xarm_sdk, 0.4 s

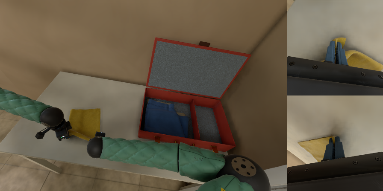R 573 -61 28, 35 33 -88, -89 -17 -42, 3. L 540 116 33, 0 0 -100, 66 75 0, 5. Base. Camera 357 -303 799, 64 10 -76, 30 -95 12
right.set_servo_cartesian([572.6, -61.0, 27.6, -154.3, 13.2, -72.8])
right.set_gripper_position(24)
left.set_servo_cartesian([540.2, 115.6, 33.2, -179.9, -0.3, 138.8])
left.set_gripper_position(39)
base.move(0.0, 0.0, 0.0)

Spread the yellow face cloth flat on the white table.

right.set_servo_cartesian([572.8, -61.1, 27.7, -154.2, 13.2, -72.8])
right.set_gripper_position(27)
left.set_servo_cartesian([541.0, 117.0, 32.7, -179.9, -0.3, 138.8])
left.set_gripper_position(348)
